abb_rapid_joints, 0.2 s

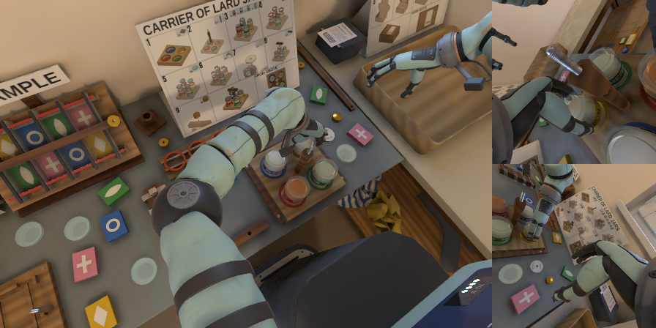R joints 18 56 6 123 103 -104 32, 422 -304 210, 0 0 -100, 82 58 0, 68, tips 12 -1 105, 18 79 106, 3 79 105. L joints 79 17 -82 70 122 -56 -40, 439 -120 73, 5 -2 -100, 32 95 -1, 60, tips 13 -3 105, 18 -75 106, 3 -76 106. Torso joints 279. Base. Camera 255 210 656, 33 -25 -91, -51 -86 6
T_ROB_R: MoveAbsJ [18.2,56.0,6.0,123.0,102.7,-103.6,31.6], vmax, fine, tool0;
T_ROB_R: g_MoveTo 67.7;
T_ROB_R: Set_thumb [12.4,-1.0,104.5];
T_ROB_R: Set_index [18.0,79.2,105.5];
T_ROB_R: Set_middle [3.1,79.5,105.5];
T_ROB_L: MoveAbsJ [79.3,16.8,-81.7,69.5,121.7,-55.8,-39.7], vmax, fine, tool0;
T_ROB_L: g_MoveTo 60.3;
T_ROB_L: Set_thumb [12.8,-2.6,104.7];
T_ROB_L: Set_index [17.7,-75.2,105.6];
T_ROB_L: Set_middle [2.9,-76.0,105.6];
Set_torso [278.6];
Set_base [0.0,0.0,0.0];

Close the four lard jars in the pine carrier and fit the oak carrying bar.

T_ROB_R: g_MoveTo 68.0;
T_ROB_R: Set_index [18.0,79.3,105.5];
T_ROB_R: Set_middle [3.1,79.6,105.5];
T_ROB_L: g_MoveTo 67.5;
T_ROB_L: Set_thumb [12.8,1.0,104.6];
T_ROB_L: Set_index [17.7,-78.5,105.5];
T_ROB_L: Set_middle [3.0,-79.4,105.6];
